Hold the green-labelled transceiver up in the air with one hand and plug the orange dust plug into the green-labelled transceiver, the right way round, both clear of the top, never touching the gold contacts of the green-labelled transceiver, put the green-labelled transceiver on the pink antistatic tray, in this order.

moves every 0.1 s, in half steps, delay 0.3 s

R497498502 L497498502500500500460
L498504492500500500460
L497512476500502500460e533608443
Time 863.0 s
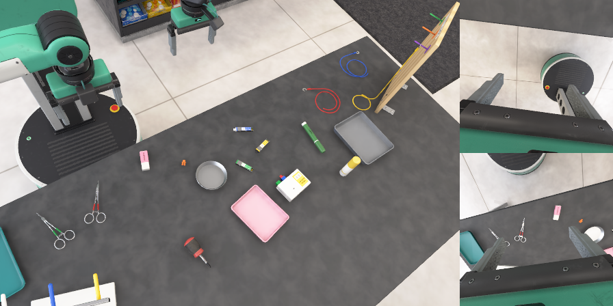C561 R446667360500600499587501549110e360620324 L499679431500600500413499450110e516642521

R499500498 L499518463e531604427
L495526438499504498500e530590407
L492542409499508498460e528572385
L491550393501512497469e525544382
L493554388499514498500e518518395
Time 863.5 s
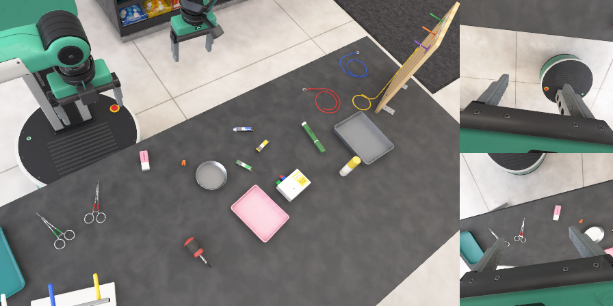C561 R446667360499600499587501549110e360620324 L499682425499600500413499451082e521658511

L494554389498516501500e514500407
L495554391500520500500e509504403
L495556391499526498500e500522400
L495558391497532499500e490536403
L493566396497544499500e485536409
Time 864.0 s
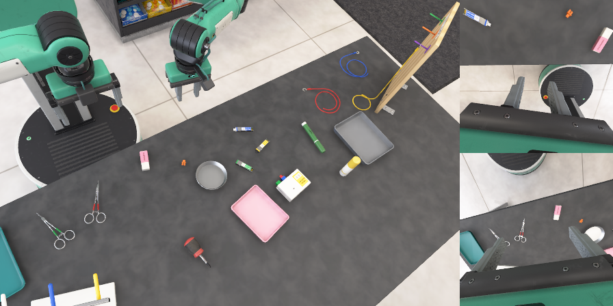C561 R446667360499600499587501549110e360620324 L498697395499600501407499462041e527668482

L495572407499554498500
L500568434497548499500
L501562462498534501500
L501542486498518501500
hold
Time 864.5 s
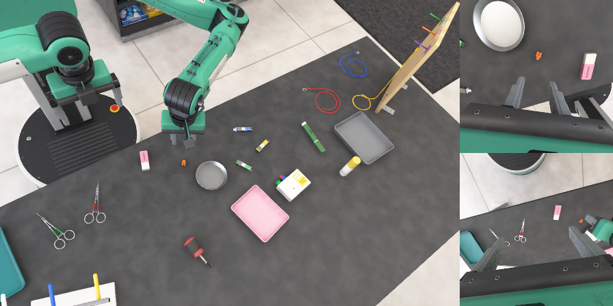C561 R446667360499600499587501549110e360620324 L496714368500600501400500500041e524676457

L498502501499502498500
L498498501
L498498501500500500497
L499500498500500500496
L498504497
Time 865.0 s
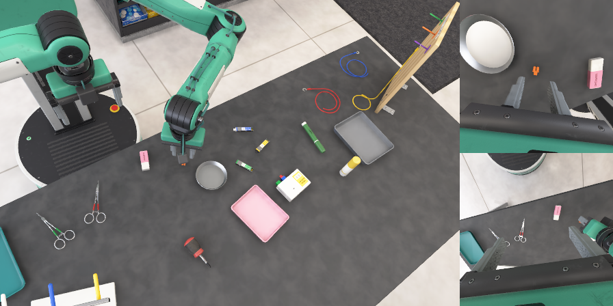C561 R446667360499600499587501549110e360620324 L497722365500600500401500512041e522679453

L497506495500500500497
L497506495
L497508495500500500497
L497508495
L497506495500500500497
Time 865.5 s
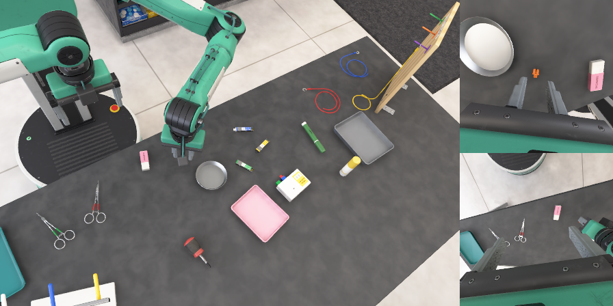C561 R446667360499600499587501549110e360620324 L497723364500600500401500512034e522680453

L498506497
L498506497499500498497
L497508495
L497508495500500500497
L500506496
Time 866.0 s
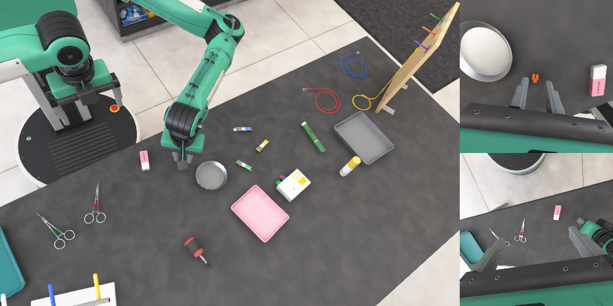C561 R446667360499600499587501549110e360620324 L497726363500600500401500512025e522681451

L500506496
L498508497
L498508497
L500506496
L498506497
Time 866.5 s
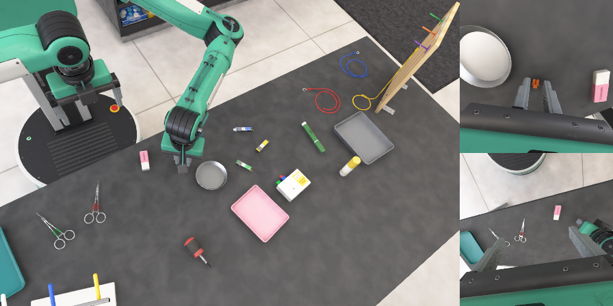C561 R446667360499600499587501549110e360620324 L497728361500600500401500512022e521682450

L499506498
L499504498
L499502498
L498498501
hold
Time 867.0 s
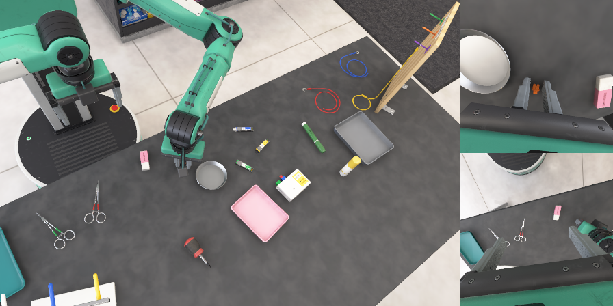C561 R446667360499600499587501549110e360620324 L497731360500600500401500512022e520683450

hold
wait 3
L496496500
L496496500500500500497
L497496499500500500496
hold
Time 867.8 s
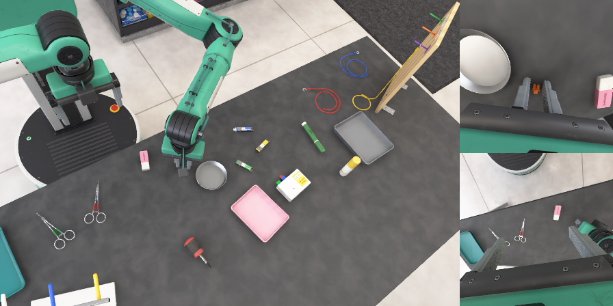C561 R446667360499600499587501549110e360620324 L497731360500600500401500512022e520683450

L498498501499500498497
hold
L497498502500500500497
hold
L498498501500500500497
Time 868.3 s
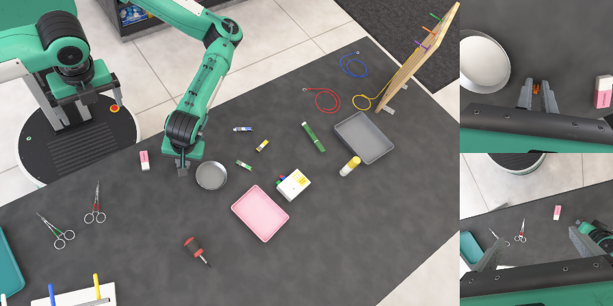C561 R446667360499600499587501549110e360620324 L497731360500600500401500512015e520683450

hold
hold
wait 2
R511500484506504494468 L497478499498502504500
R527502467513508487500 L495456499492508507500
R540504455522514478500 L491446494481524519500
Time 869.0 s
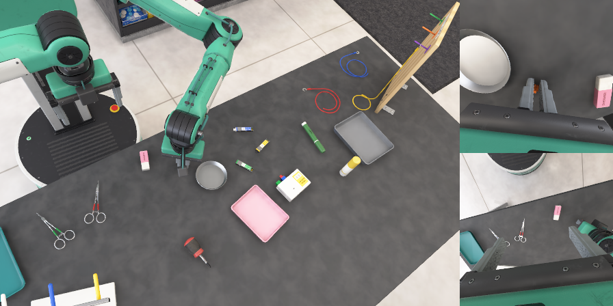C561 R446667360499600499587501549110e360620324 L497730360500600500401500512010e520683450

R547504450531520470500 L486448492469538530500
R546502456539524467500 L483450491461542533500
R541500463543524467500 L482452490458544530500
R536496471543522467500 L481450488454542528500
R532494476546522468500 L480448486450540526500
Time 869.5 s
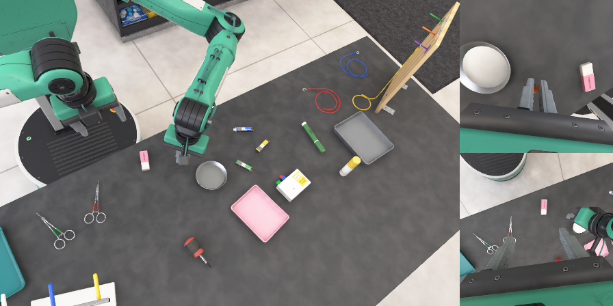C561 R454668351515598514590481539078e356628320 L496721359486598488405490529010e522681455

R528492481547520469500 L477442486447538525500
R526492484548518471500 L477438486445536522500
R522488489551516472500 L476430484443532518500
R520488490552516473500 L476422484442528516500
R518486491553514475500e489584509 L472412482444524515500
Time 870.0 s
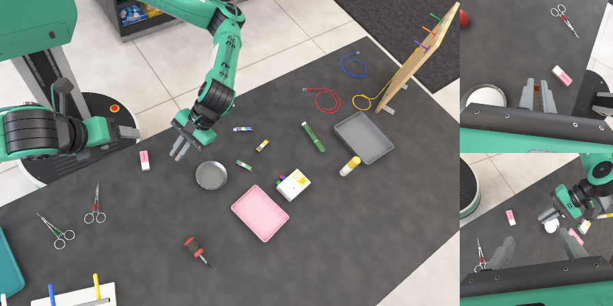C561 R465668343548576545584445504078e348649315 L491707355452578460427490567010e523684468

R516484495554510477500e495584515 L470402481446520514500
R514484496554508477500 L467394480449516512500
R513484499555506476500 L466388479454512509500e490518464
R513480502555502476500 L465384477464508506500e495502454
R512480504555500476500 L467388480474506504500e498492447
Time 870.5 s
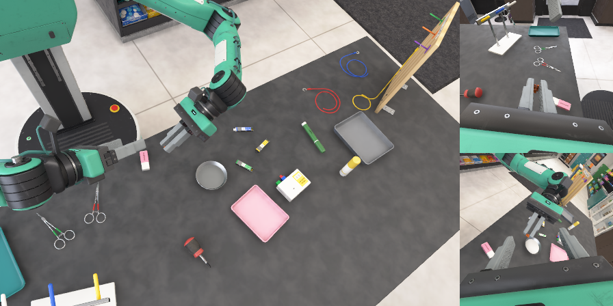C561 R471664340569535564567435464078e344671316 L485685350431543442445521581010e520691470

R514478508555498476500 L472408484486504504500e502486452
R516476511552496478500 L479434489
R521478520536496485500 L490466495
R523482526518498491500 L495488499
R513488518507498496500
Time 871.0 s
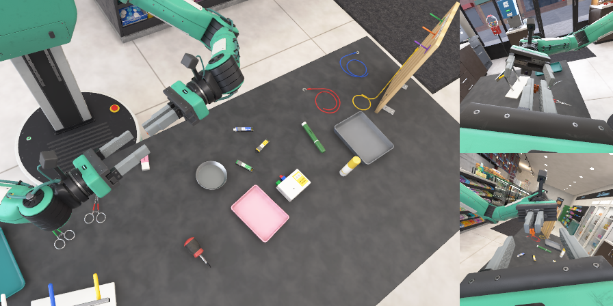C561 R476660340573484567553450431078e349695326 L478657345425521438449541576010e519691460

hold
hold
hold
hold
hold
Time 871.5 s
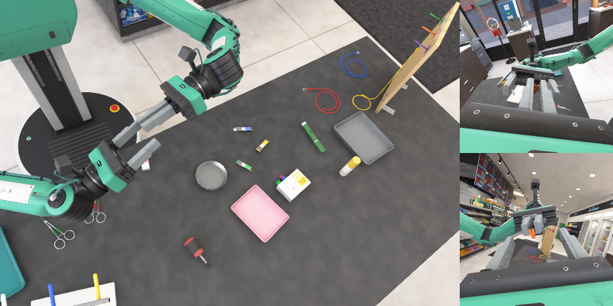C561 R480657345569467564551459424078e356702333 L477652344424521438449541576010e519689457

R495496503 L497496502
R495494503 L495496503
hold
R497498502
hold
hold
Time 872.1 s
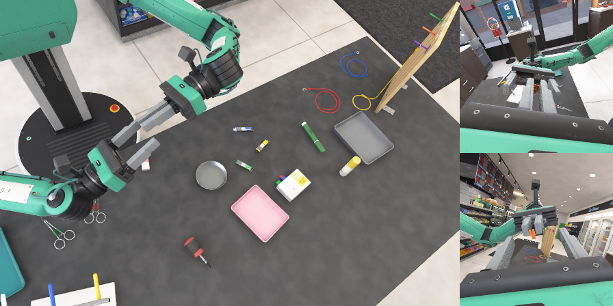C561 R480656345569467564551459424078e356702333 L476652344424521438449541576010e519689457

R497500502500500500460
R496502505500500500460
R497504507500500500460
R498504504500500500460
R498502504500500500478
R497500502
